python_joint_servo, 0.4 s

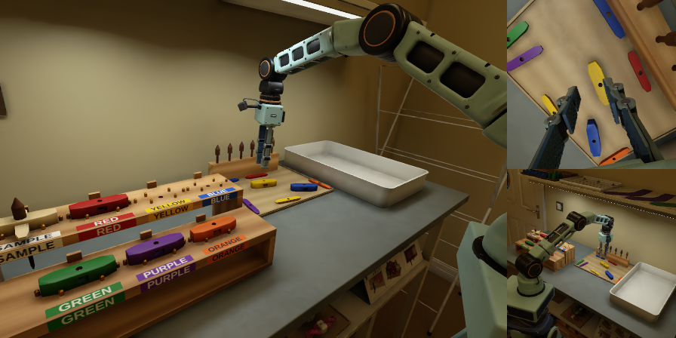R joints 29 57 9 53 -6 70 -70, 633 -272 112, 2 3 -100, 74 -67 -1, 38. Torso joints 386. Base. Camera 224 499 409, 46 -81 -36, -85 -52 7
arm.servo_j([0.508, 0.998, 0.156, 0.924, -0.100, 1.227, -1.223])
arm.gripper.move(0.038)
torso.move(0.386)
base.move(0.000, 0.000, 0.000)

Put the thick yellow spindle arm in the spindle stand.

arm.servo_j([0.514, 1.083, 0.152, 0.891, -0.148, 1.178, -1.337])
